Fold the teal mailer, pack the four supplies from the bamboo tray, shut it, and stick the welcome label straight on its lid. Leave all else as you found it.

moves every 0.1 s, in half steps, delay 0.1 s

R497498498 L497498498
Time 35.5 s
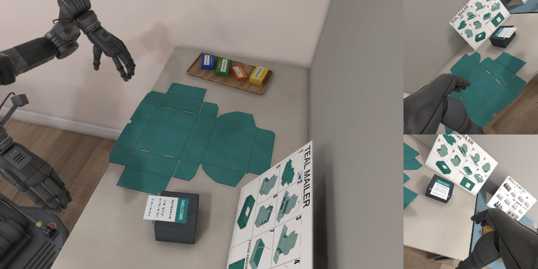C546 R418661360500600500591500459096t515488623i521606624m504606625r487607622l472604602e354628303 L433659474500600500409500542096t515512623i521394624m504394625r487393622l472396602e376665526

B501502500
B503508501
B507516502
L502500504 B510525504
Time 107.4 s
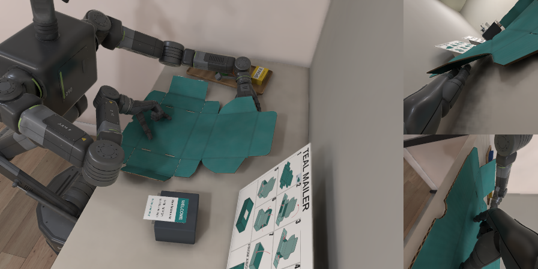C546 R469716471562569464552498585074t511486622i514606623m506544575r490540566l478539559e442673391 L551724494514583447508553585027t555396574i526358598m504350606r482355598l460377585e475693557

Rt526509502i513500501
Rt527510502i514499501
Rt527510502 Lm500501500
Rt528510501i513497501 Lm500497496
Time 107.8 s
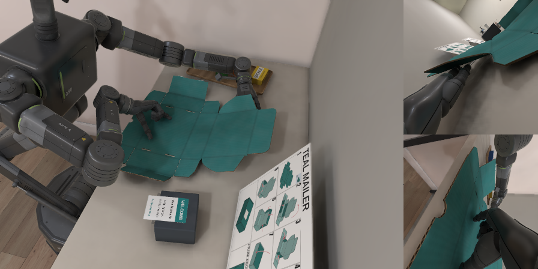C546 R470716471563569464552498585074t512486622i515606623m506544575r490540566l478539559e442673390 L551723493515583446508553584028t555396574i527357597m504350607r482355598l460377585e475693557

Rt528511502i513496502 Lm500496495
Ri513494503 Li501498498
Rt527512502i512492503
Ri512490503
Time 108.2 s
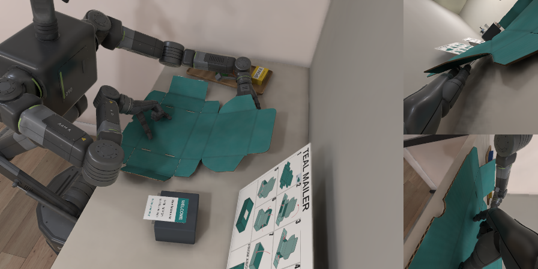C546 R470716471563569464552498586074t513486622i515606623m506544575r490540566l478539559e442673390 L551723493515583446508553584028t555396574i527356596m504350606r482355598l460377585e475693557

Rt527513502i512489503
Ri511488504 Lm500501500
Rt527514502i511486504 Lm500497496
R500500500500500500500t527519503i510482505
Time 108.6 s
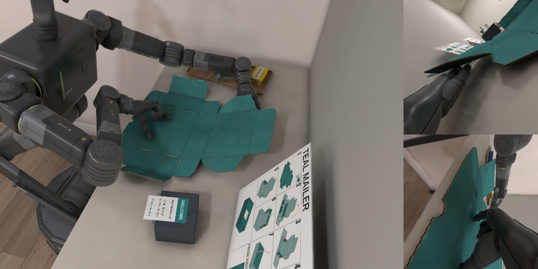C546 R470716471563569464551498586074t513485622i516605624m506544575r490540566l478539559e442673390 L551723493515583446508553584027t555396574i527356596m504352608r482355598l460377585e475693557

Rt527520504
R498504499t524521503
Rt518520502i503488502 L498496499
Rt517520503i502489502 Li500499499
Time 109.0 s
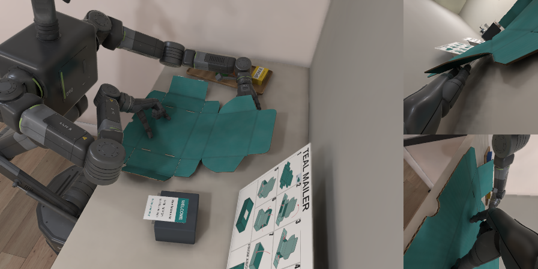C546 R470714471564568464551498586067t522489624i522597627m506544575r490540566l478539559e442672391 L551723493515583446508553584028t555396574i527356597m504350606r482355598l460377585e475693557

Rt515520503
Rt514520503i501491502 L498494499501502498500
Rt513519503i500491502 L500488500503504495500
Rt512519502i500491501 L501478503504510489500i500499498
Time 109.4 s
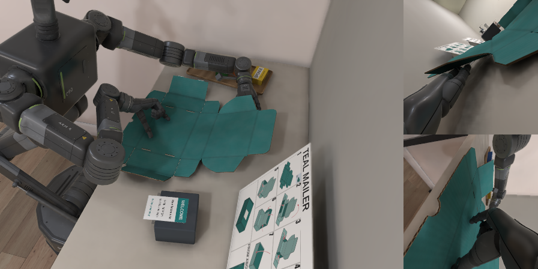C546 R470714471563568464551498586064t521491624i521596627m506544575r490540566l478539559e442672391 L551723493515583447510552585028t555396574i527357597m504350606r482355598l460377585e476692557

Rt512519503i500492501 L502464504509516482500
Rt511519503i500495501 L502452504510522476500i501498497
Rt510518502i500496500 L501444503510526471500
Rt509518502i499497500 L496440500507528469500i502498497
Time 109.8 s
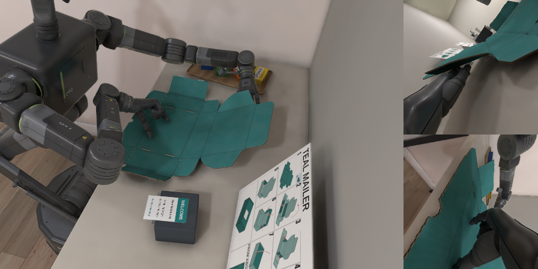C546 R470714471563568463551499586062t519492625i518594627m506544575r490540566l478539559e442672391 L552715494521584449528544585028t555396574i526357597m504350606r482355598l460377585e479687556

Ri501498500 L491438499501530471500m500501500
Rt509516502i500499500 L483434497499532471500m500497496
Rt509515502i499499500 L475434499499532471500i502499499m500496495
Rt509514502 L463432499499532474500i502499499
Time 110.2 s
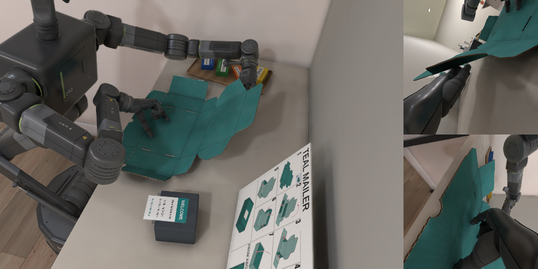C546 R469714471563569463552499586060t517495625i517594627m506544575r490540566l478539559e442672391 L550703494526579445552536577027t555396574i526357597m504351607r482355598l460377585e481683557

Rt509513502 L450434502498530476500
Rt509512502 L438438502499530478500i503499499e487494537
Rt509511502i500499500 L429450506497528482500e482500543
Rt509510502 L420464508497526486500m500501500e478508545
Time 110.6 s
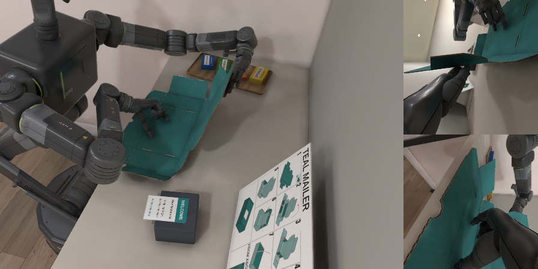C546 R469714471563569463552499586059t516495625i516594627m506544575r490540566l478539559e442672391 L539691495527575440571527565028t555396574i527357597m504350606r482355598l460377585e479681563

Rt509509502i500499500 L415480510496524488500i502498498m500497496e471518545
Rt508508502 L414492511496522491500e467522548
Rt509507501i500498500 L413504513495518492500i502498498e461522549
Rt509506501 L415516514496516495500
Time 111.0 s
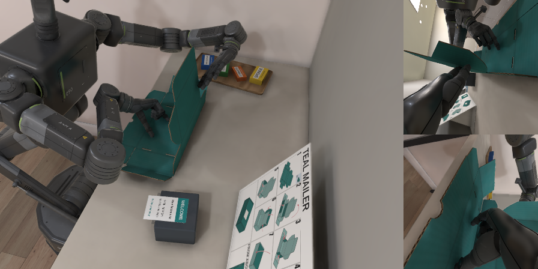C546 R470715471563569463552499586058t515496625i515594626m506544575r490540566l478539559e442672391 L523689497523572434581523554028t555396574i527356596m504350606r482355598l460377585e472685573

Rt509505501i500498501 L417526513498514496500i502498498
Rt509505501 L427532512499512497500i502499498
Rt509504501i500499501 L440534511500508500500i501500499
Rt509503500i500499500 L458526508500506500500i501502502m500501500
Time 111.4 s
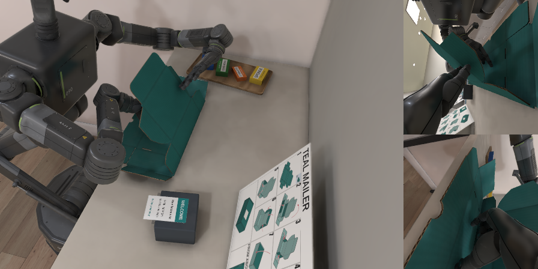C546 R470715472563569463551499586058t515496625i515592627m506544575r490540566l478539559e442672391 L509694500520570432585522548028t555396574i527356597m504350606r482355598l460377585e463689581

Rt509502500i500500499 L476518502i501502502m500497496
Rt509502500i500501499 L488508500i502497496m500496495
Rt509502500i501502499 L497502498i502496494
Rt509501500i501503500 Li502495492
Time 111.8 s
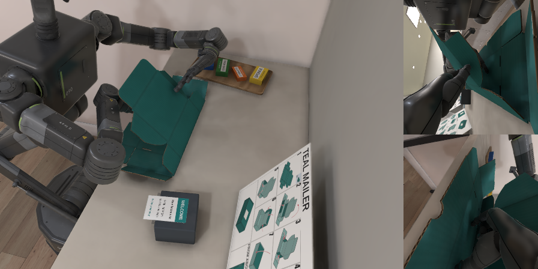C546 R470715472563569463551499586059t515495624i515592626m506544575r490540566l478539559e442672391 L505697500519570431586522546027t555396574i527358599m504350606r482355598l460377585e461690583

Ri501504500 Li502496493
Rt509500500i501502500 Li502497493
Lm500501500
Lm500497496
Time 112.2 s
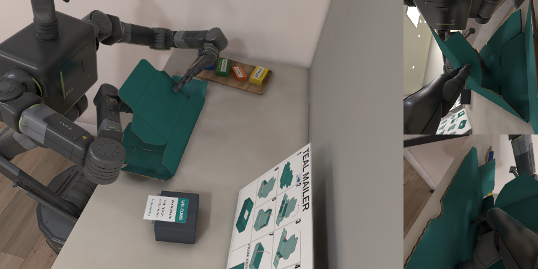C546 R470715472563569463551499586061t515494624i516595626m506544575r490540566l478539559e442672391 L506697500519570432586522546028t555396574i527356594m504350607r482355598l460377585e461690583

Rt509501500 Li501500498
Ri500499500 Li501499498
hold
Li501499499
Ri500498501 Li501500500
Li501500501
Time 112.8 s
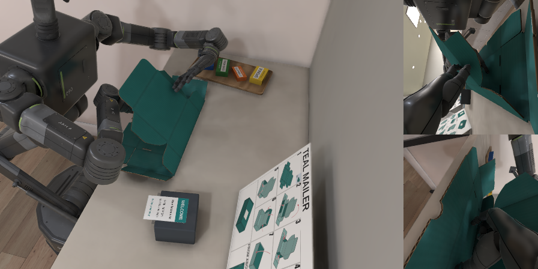C546 R470715472563569463551499586061t515494623i515595626m506544575r490540566l478539559e442672391 L506697500519570432586522546029t555396574i527355592m504350606r482355598l460377585e461690583

Ri500497501 Li501500502m500501500
Lm500497496
Ri501498500 Li501501502m500496495
Rt510501500i501499500
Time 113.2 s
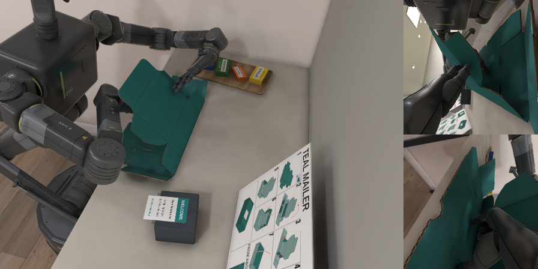C546 R470715472563569464551499586060t515493623i515593627m506544575r490540566l478539559e442672391 L506697500519570431586522546028t555396574i527355594m504351607r482355598l460377585e461690583

Ri501500500 Li501501502
hold
Li501501502
Li500502503m500501500
Ri501500500 Lm500497496
Li500502503
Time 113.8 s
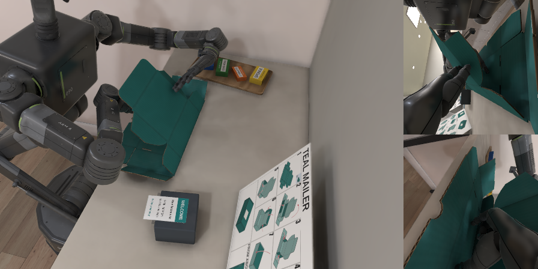C546 R470715471563569463551499586060t515494623i515594627m506544575r490540566l478539559e442672391 L505697500519570431586522546028t555396574i527356596m504351608r482355598l460377585e461690583

hold
Rt510501500 Li501501502
Li501500500
Li501501501
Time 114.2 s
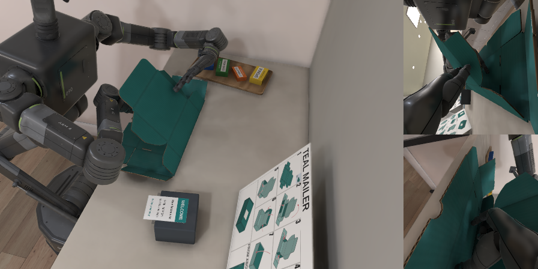C546 R470715471563569463551499586060t515494623i515594626m506544575r490540566l478539559e442672391 L505697500519570431586522546028t555396574i526357598m504350606r482355598l460377585e461690583

Li502500500
hold
hold
Lm500501500
Li501499498m500497496
